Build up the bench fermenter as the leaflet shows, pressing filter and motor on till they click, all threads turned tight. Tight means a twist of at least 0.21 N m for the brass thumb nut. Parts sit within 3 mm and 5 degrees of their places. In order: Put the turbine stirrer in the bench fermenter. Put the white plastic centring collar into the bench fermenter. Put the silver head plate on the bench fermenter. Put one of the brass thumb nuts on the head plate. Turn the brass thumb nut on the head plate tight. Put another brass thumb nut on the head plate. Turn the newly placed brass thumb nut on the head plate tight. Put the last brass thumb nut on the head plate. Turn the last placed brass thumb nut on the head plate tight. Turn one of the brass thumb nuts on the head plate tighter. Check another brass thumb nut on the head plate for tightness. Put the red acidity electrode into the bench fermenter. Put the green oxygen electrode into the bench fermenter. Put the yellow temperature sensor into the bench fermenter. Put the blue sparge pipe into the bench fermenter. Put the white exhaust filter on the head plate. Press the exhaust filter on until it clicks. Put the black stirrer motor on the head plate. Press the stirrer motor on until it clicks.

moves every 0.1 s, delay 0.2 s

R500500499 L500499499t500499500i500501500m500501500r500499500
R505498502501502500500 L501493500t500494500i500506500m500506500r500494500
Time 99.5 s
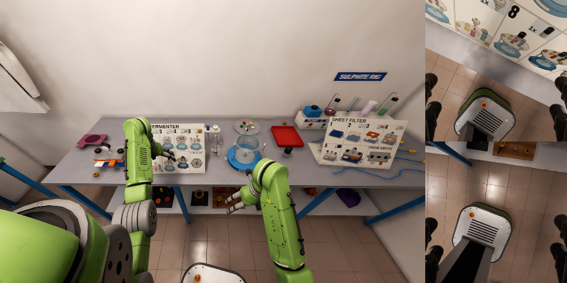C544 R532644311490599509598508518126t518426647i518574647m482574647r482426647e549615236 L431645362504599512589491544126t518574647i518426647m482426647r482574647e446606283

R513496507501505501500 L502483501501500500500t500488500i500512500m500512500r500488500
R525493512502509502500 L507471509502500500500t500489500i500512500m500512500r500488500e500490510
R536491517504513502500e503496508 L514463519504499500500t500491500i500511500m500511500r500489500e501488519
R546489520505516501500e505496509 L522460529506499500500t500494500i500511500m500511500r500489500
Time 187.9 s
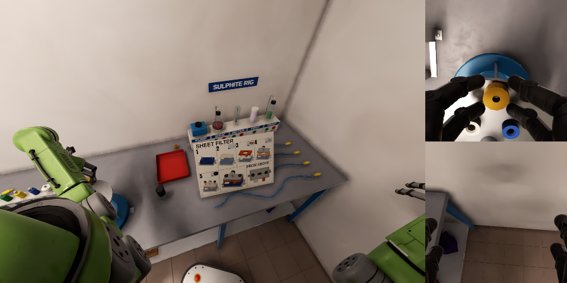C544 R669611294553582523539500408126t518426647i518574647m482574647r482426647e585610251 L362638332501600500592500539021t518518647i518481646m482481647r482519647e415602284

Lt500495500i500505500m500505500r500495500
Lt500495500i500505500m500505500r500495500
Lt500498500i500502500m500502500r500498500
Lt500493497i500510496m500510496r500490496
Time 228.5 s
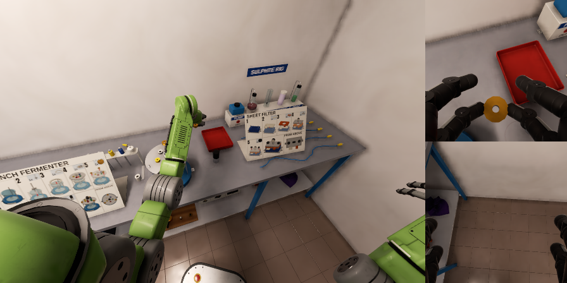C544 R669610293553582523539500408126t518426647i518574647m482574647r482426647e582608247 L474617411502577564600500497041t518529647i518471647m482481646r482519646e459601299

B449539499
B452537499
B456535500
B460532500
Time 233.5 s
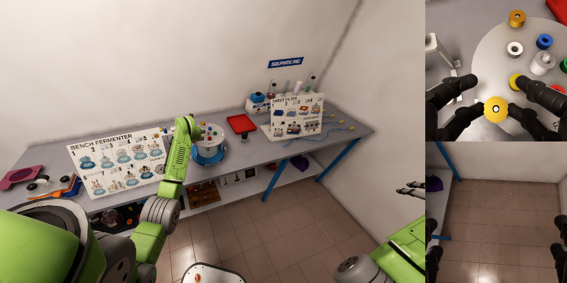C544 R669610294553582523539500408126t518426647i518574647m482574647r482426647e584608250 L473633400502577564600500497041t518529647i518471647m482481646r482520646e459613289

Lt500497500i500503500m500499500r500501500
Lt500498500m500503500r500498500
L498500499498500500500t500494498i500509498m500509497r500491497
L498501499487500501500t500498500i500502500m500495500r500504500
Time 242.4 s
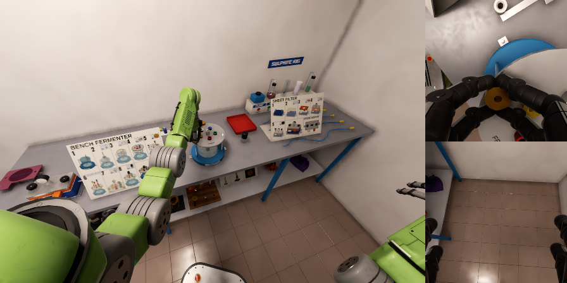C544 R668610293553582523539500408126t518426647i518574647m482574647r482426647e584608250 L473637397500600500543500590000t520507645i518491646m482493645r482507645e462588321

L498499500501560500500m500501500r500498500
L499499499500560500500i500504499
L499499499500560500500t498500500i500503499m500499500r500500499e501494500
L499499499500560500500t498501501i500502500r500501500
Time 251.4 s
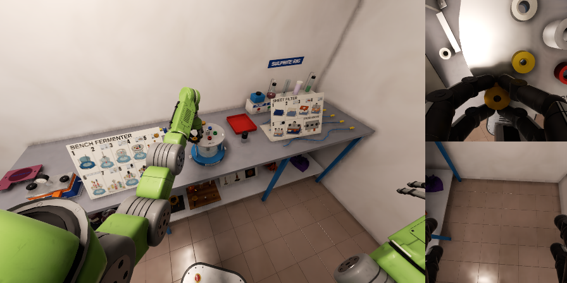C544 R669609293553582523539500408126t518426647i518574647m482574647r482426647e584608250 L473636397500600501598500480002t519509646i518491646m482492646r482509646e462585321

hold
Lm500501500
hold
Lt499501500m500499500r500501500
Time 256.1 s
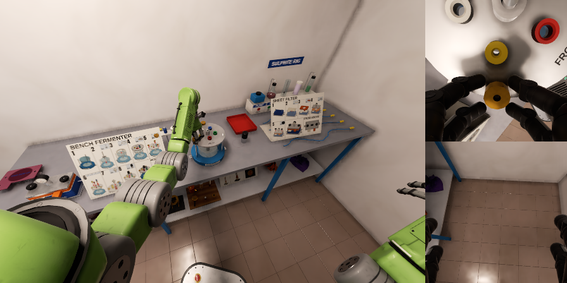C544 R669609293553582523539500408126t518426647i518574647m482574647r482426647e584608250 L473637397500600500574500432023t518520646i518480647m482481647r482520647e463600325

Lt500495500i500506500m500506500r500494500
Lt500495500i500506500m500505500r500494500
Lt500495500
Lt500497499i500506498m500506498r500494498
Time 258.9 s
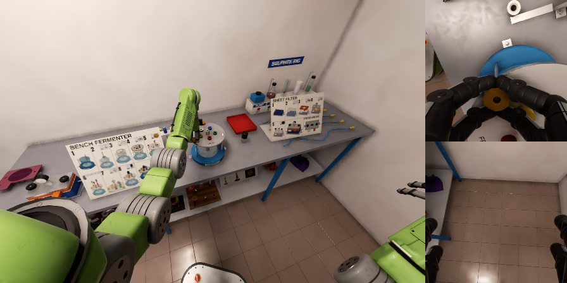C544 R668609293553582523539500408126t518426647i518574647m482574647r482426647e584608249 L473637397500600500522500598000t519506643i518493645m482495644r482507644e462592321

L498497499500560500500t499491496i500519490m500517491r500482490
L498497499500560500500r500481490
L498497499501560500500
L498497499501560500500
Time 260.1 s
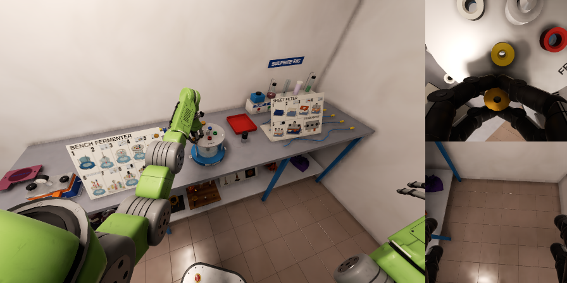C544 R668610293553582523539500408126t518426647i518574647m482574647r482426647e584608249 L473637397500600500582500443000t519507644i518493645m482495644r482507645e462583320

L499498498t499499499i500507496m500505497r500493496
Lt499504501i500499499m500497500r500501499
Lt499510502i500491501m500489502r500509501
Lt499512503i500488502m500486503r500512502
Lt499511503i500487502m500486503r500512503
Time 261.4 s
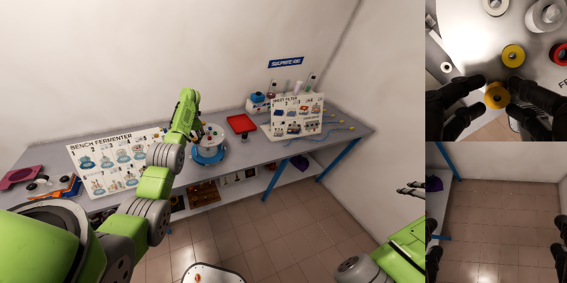C544 R669610293553582523539500408126t518426647i518574647m482574647r482426647e584608250 L473637397500600500597501474023t518520647i518480647m482480647r482520646e462584320

L499499499500440500500
L499499499500440500500
L499500499500440500500
L499500499500440500500
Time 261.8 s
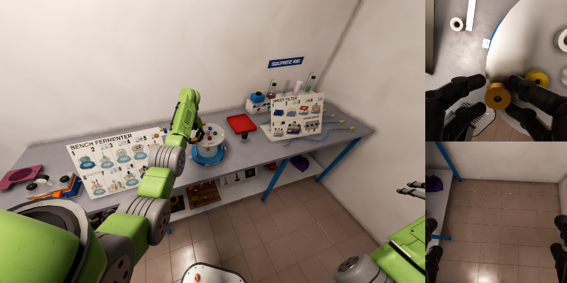C544 R669610293553582523539500408126t518426647i518574647m482574647r482426647e584608250 L473637397500600500575500566023t518519647i518480647m482481647r482519646e462590321

L499499499500440500500
L499499498500441500500
L499499498500441500500
L499499499500441500500
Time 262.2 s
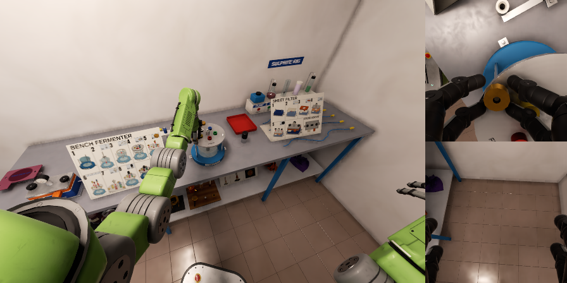C544 R669610293553582523539500408126t518426647i518574647m482574647r482426647e584608250 L473637397500600500508500600023t518519647i518480647m482481647r482519646e462592322

L499499499500440500500
L499499499500440500500
L499499498501440500500
L499499498501440500500
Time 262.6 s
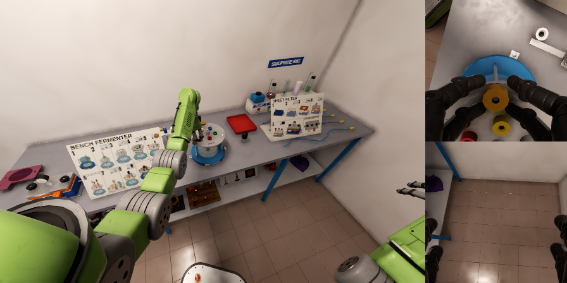C544 R669610293553582523539500408126t518426647i518574647m482574647r482426647e584608250 L473637397500600500421500562023t518519647i518480647m482481647r482519646e463596323

L499500498500440499500
L499499499500441499500
L499499499500441499500
L499499499500440500500
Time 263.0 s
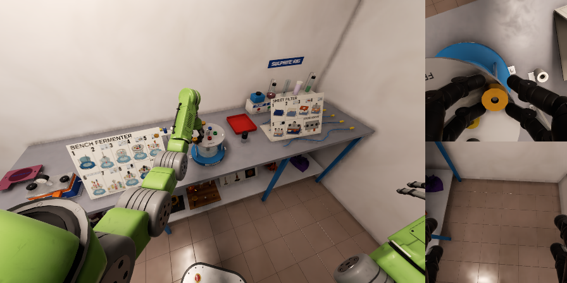C544 R669610293553582523539500408126t518426647i518574647m482574647r482426647e584608250 L473637397500600500401500489023t518519647i518480647m482481647r482519646e463598324

L499499498500440500500
L499499498500440499500
L499499498500441499500
L499499498500440500500
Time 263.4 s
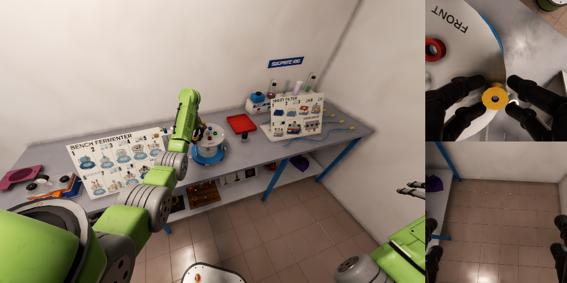C544 R669610293553582523539500408126t518426647i518574647m482574647r482426647e584608250 L473637397500600500445500417023t518519647i518480647m482481647r482519646e463599324

L499499499500440500500
L499499499501440500500
L498499498501441500500
L499499498500453500500
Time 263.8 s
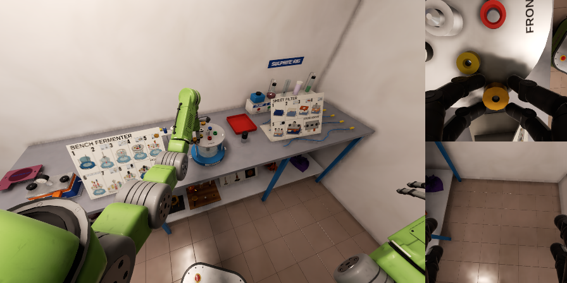C544 R669610293553582523539500408126t518426647i518574647m482574647r482426647e584608250 L473637397500600500529500404023t518519647i518480647m482481647r482519646e463600325

L499499498500476500500
hold
hold
hold
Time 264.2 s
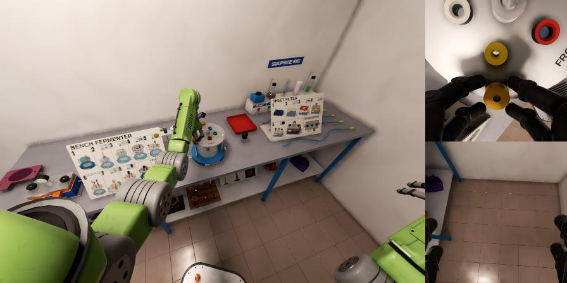C544 R669610293553582523539500408126t518426647i518574647m482574647r482426647e584608250 L473637397499600500574501433023t518519647i518480647m482481647r482519646e463600325

Lt500495500i500505500m500505500r500495500
hold
Lt500495500i500505500m500505500r500495500
Lt500495500i500505500m500505500r500495500
Lt500495500i500505500m500505500r500495500
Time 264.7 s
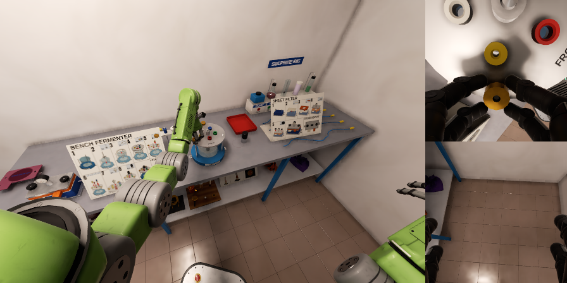C544 R669610293553582523539500408126t518426647i518574647m482574647r482426647e584608250 L473637397499600500574501432016t518516647i518483647m482484647r482516647e463600324

Lt500497498i500504498m500505498r500496498
Lt500489495i500515493m500515493r500486493
Lt500492496i500510495m500510495r500491495
L498498498500513500500t500490496i500512495m500511495r500489496
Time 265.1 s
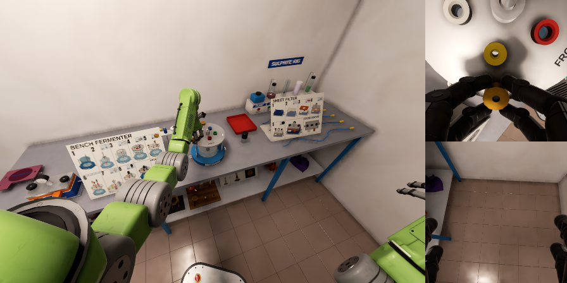C544 R668610293553582523539500408126t518426647i518574647m482574647r482426647e584608250 L473637397499600500574501432007t518512647i518489646m482489646r482510646e463600325

L498498498500536500500t500488494i500516492m500513493r500486493
L498498498500553500500
L498498498500559500500t499489495i500518491m500516492r500483492
L498498498500560500500t499489495i500519490m500517491r500482491
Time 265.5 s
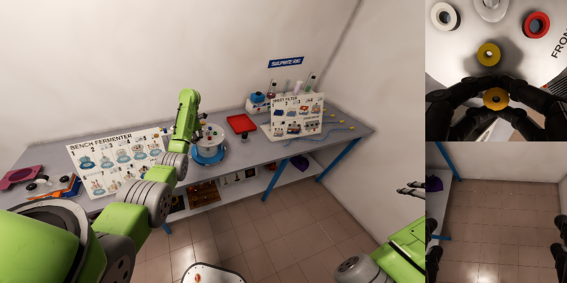C544 R668610293553582523539500408126t518426647i518574647m482574647r482426647e584608249 L473637397499600500556501417000t519507644i518492644m482494644r482507644e463600324

L498498498500561500500t499488494i500521489m500519490r500480490
L498498498500560500500t499489494i500519490m500517491r500482490
L498498498500560500500t499491496i500517492m500515493r500484492
L498498498500560500500t499493497i500515493m500513494r500486494
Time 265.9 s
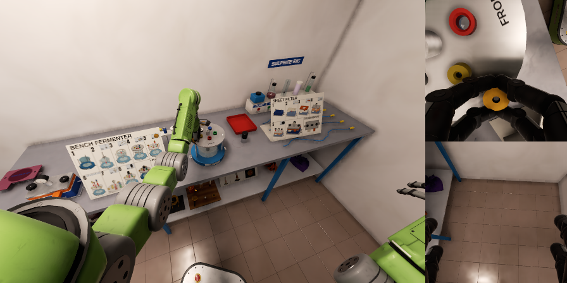C544 R668610293553582523539500408126t518426647i518574647m482574647r482426647e584608249 L473638397500600500462500408000t519505644i518493644m482495643r482506644e462600324

L498498498500560500500t499494497i500514494m500511495r500488494
L498498498500560500500t499495497i500512494m500510495r500489495
L498498498500560501500t499497498i500510495m500507496r500492496
L498498498500560501500t499498499i500508497m500506498r500494497
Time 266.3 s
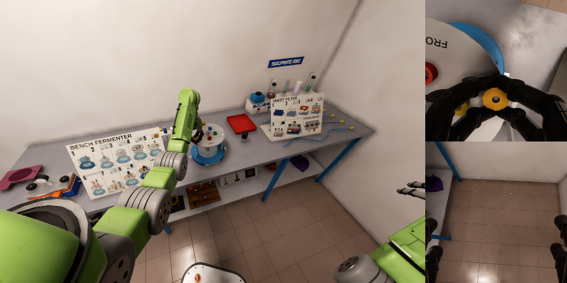C544 R668610293553582523539500408126t518426647i518574647m482574647r482426647e584608249 L473637397500600500404500471000t519505644i518492645m482495644r482506644e462598323

L498498498500560500500i500507497m500505498
L498498498500560500500i500508497m500506498
L498498498500560500500m500506497
L498498498500560500500
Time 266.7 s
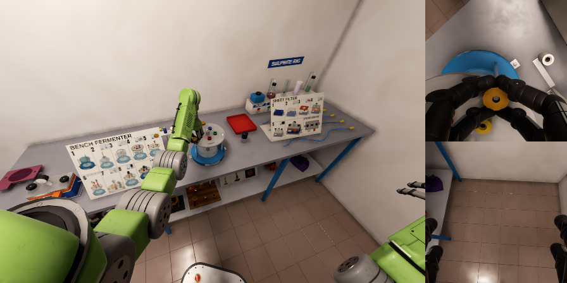C544 R668610293553582523539500408126t518426647i518574647m482574647r482426647e584608249 L473637397500600500416500555000t519506644i518492645m482494644r482507644e462596323

L498499498500560500500t499498499i500507497m500505498r500494498e500495499
L497498498501560501500i500506497m500504498r500495498
L498498498501560501500
L498499499500560500500
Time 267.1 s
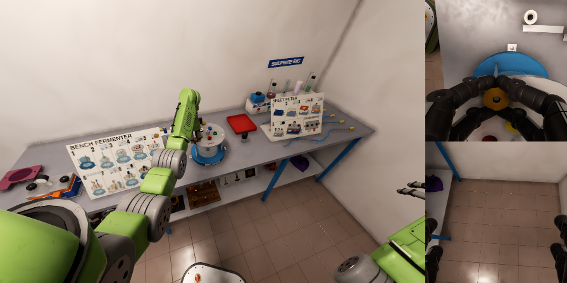C544 R668610293553582523539500408126t518426647i518574647m482574647r482426647e584608249 L473637397500600500478500598000t519506645i518492645m482494644r482507645e462594322

L498498499500560500500
L498498499500560500500
L498498499500559500500
L498498499500560500500
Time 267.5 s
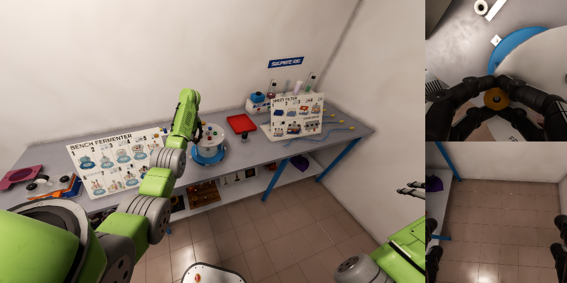C544 R668610293553582523539500408126t518426647i518574647m482574647r482426647e584608250 L473638397500600500569500572000t519507645i518493645m482494644r482508645e462590321

L498498498501560500500
L498498498501560500500
L499498498500560500500
L499498498500547500500i500506497m500505498r500493497
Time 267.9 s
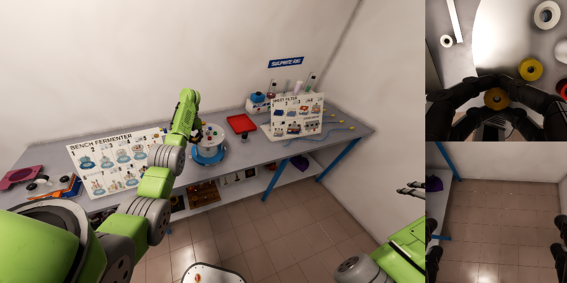C544 R668610293553582523539500408126t518426647i518574647m482574647r482426647e584608249 L473638397500600500600500493000t519507645i518493645m482494644r482508645e462586320

L499498498500523500500
L499498498500506500500
hold
hold
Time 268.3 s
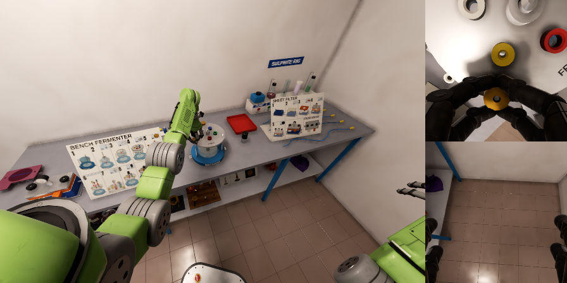C544 R668610293553582523539500408126t518426647i518574647m482574647r482426647e584608249 L473638397500600500582500443000t519507645i518492645m482494644r482507645e462583320

Lt499498499i500505498m500503499r500495498
Lt499504501i500498500m500496501r500502500
Lt499510501i500491501m500489502r500509501
Lt499512502i500489502m500487503r500512502
Lt500511502i500489502m500487502r500512502
Lt500506501i500494501m500493501r500506501
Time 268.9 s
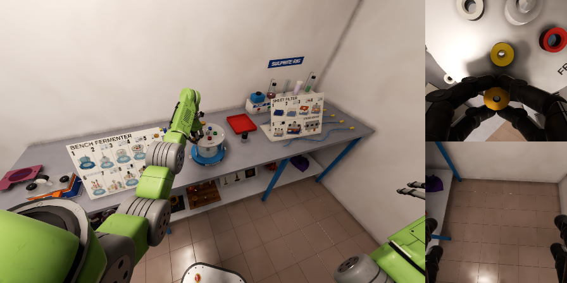C544 R668610293553582523539500408126t518426647i518574647m482574647r482426647e584608249 L473637397500600500582500443009t519513646i518488645m482489645r482512645e462583320

Lt500502500m500498500
L499500499t500499500
L499500499500487500500
L499499499500464500500t500499500
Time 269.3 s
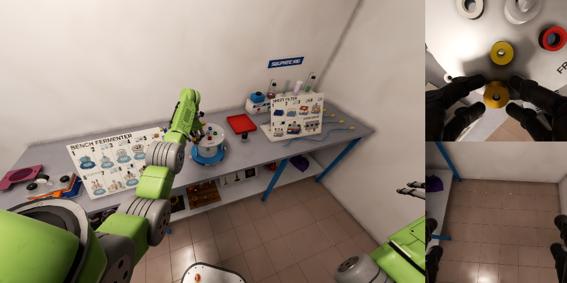C544 R669610293553582523539500408126t518426647i518574647m482574647r482426647e584608250 L473637397500600500582500443024t518521647i518480647m482480647r482520647e462583320

L499499498500446500500
L499500498500441499500
L499500498500440500500
L499499499500440500500
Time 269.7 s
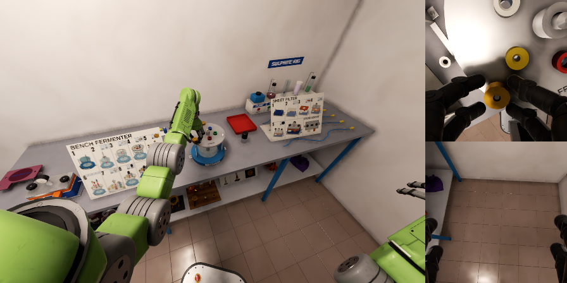C544 R669610293553582523539500408126t518426647i518574647m482574647r482426647e584608250 L473637397500600500599500485023t518519647i518480647m482480647r482520647e462586321

L499499499501440500500
L499500499501440500500
L499500498500440500500
L499499499500440499500
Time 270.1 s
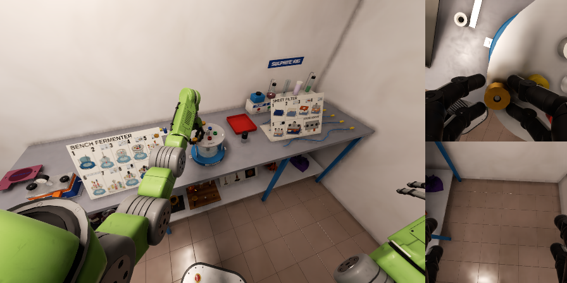C544 R669610293553582523539500408126t518426647i518574647m482574647r482426647e584608250 L473637397500600500575500567023t518519647i518480647m482480647r482520647e462590321

L499499499500440499500
L499499499500440500500
L499500498500440500500
L499499499500440500500
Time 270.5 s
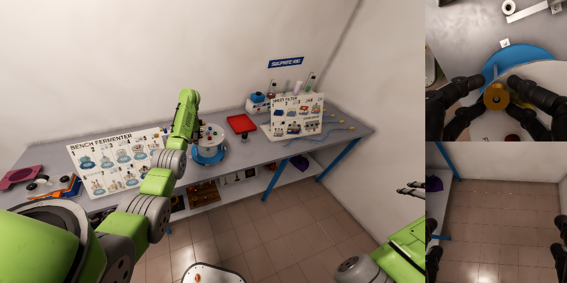C544 R669610293553582523539500408126t518426647i518574647m482574647r482426647e584608250 L473637397500600501485499599023t518519647i518480647m482480647r482520647e462595323

L499499499500440499500
L499499499500440499500
L499499498500453500500
L499499498500477500500
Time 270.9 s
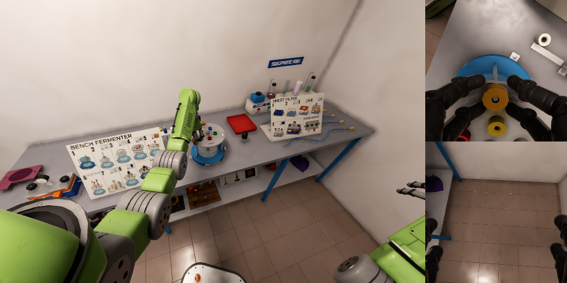C544 R669610293553582523539500408126t518426647i518574647m482574647r482426647e584608250 L473637397500600501414500551023t518519647i518480647m482480647r482520647e463597323

L499499498500494500500
hold
hold
L499499499t500494500i500506500m500506500r500495500
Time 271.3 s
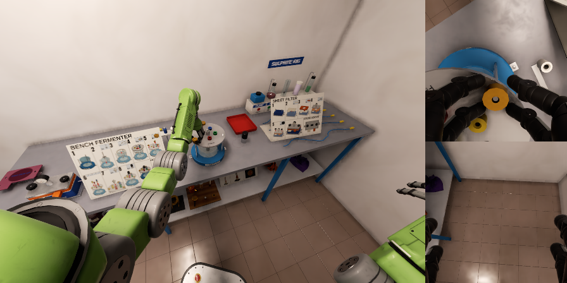C544 R669610293553582523539500408126t518426647i518574647m482574647r482426647e584608250 L473637397500600500402500521023t518519647i518480647m482480647r482520647e463598323

hold
Lt500494500i500506500m500506500r500495500
Lt500495500i500506500m500506500r500495500
Lr500495500
Lt500497498i500505498m500505498r500496498
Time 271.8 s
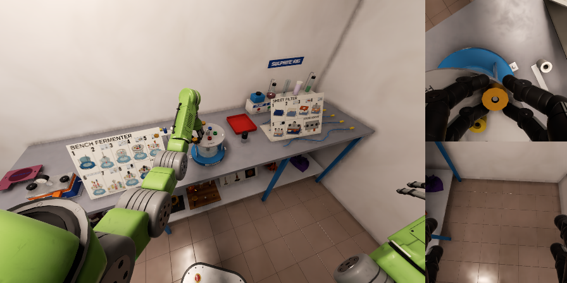C544 R669610293553582523539500408126t518426647i518574647m482574647r482426647e584608250 L473637397500600500402499522012t518514647i518485647m482486647r482515647e463598323

Lt500493496i500511494m500512494r500490495
Lt500499500i500502499m500502499r500497500
L498499499500512500500t500501501i500501500m500502499r500499500
L498498499500534500500t500496499i500507498m500511496r500491497
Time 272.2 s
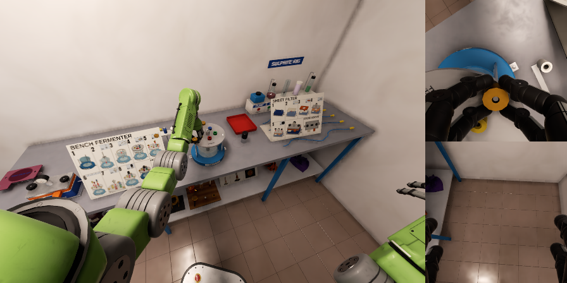C544 R668610293553582523539500408126t518426647i518574647m482574647r482426647e584608250 L473638397500600500402500522001t518508645i518491645m482490646r482511645e463598323

L499499498500550500500t500490495i500517492m500518492r500483492
L499499498500556500500t500491496i500515494m500515494r500486494
L498499498500557500500t500494497i500511495m500510495r500491496
L498498498500557500500t499496499i500508497m500507497r500493498
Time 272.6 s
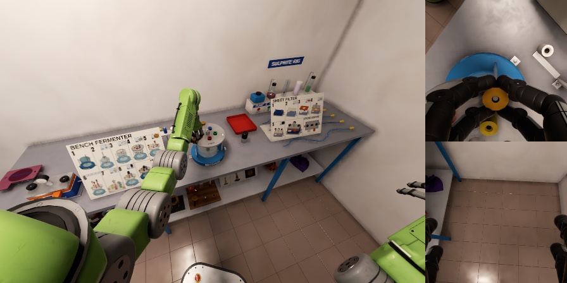C544 R668610293553582523539500408126t518426647i518574647m482574647r482426647e584608249 L473638397500600500426500568000t519506645i518493645m482494645r482506644e462596323

L498499498500557500500t499498500i500505498m500504498r500496499
L498499498500557500500t499500500i500503499m500502499r500498499
L498499499500556500500i500502500m500501500r500498500
L498499499500556500500t499501500i500501500m500500499r500499500
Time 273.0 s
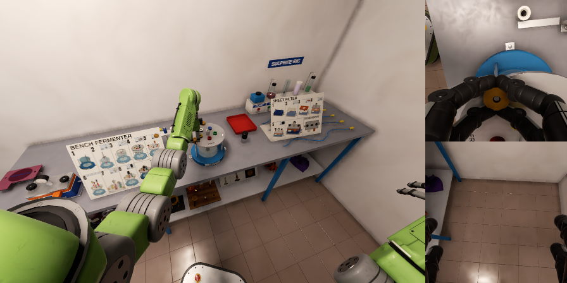C544 R668610293553582523539500408126t518426647i518574647m482574647r482426647e584608250 L473638397500600500491500600000t519506645i518493645m482494645r482507645e462594322

L498499498500557500500i500501500m500499500
L498500498500557500500t500501501i500500499r500499500
L498500499500557500500t500501501m500499501r500499500
L499500499500557500500i500501500m500500501r500499500
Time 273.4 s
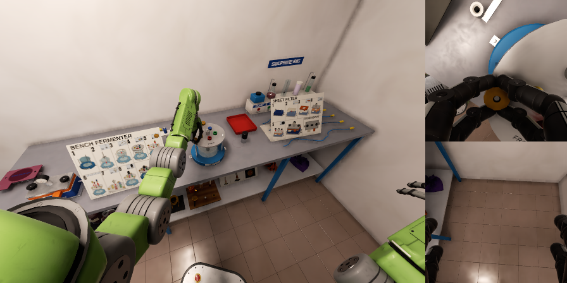C544 R668610293553582523539500408126t518426647i518574647m482574647r482426647e584608250 L473637397500600500567500574000t519507645i518493646m482493645r482509646e462590322

L499500499500557500500m500499501r500499499
L499500499500557500500i500502500
L499500499500544500500m500497501r500498499
L499499498500522500500
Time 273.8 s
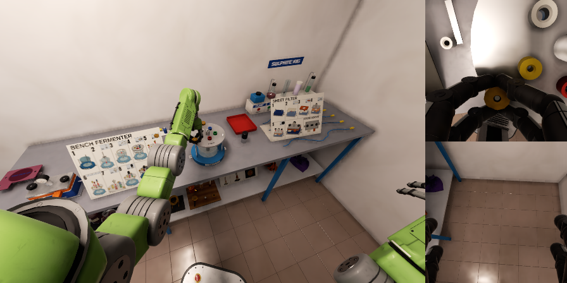C544 R669610293553582523539500408126t518426647i518574647m482574647r482426647e584608250 L473638397499600500600501500000t520506645i518490647m482496645r482511647e462586321

L499499498500507499500r500498500
Li500503499
hold
Lt499505501i500502499m500494502r500499499
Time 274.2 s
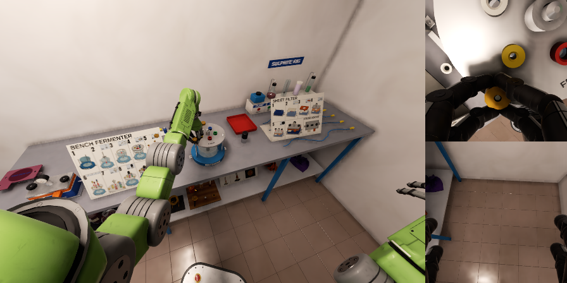C544 R669610293553582523539500408126t518426647i518574647m482574647r482426647e584608250 L473638397500600500592500461000t521505645i518489647m482498644r482512647e462584320

Lt499509501i500498499m500489502r500502499
Lt498513502i500493500m500485503r500506500
Lt498513502i500492500m500484502r500507500
Lt498508501r500506500
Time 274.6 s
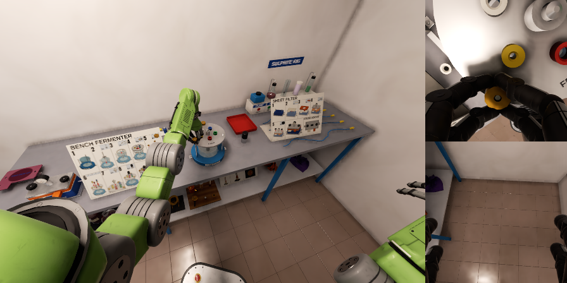C544 R669610293553582523539500408126t518426647i518574647m482574647r482426647e584608250 L473638397500600500592500461001t521506645i518489647m482496644r482512647e462585320

Lt499503500
hold
hold
hold
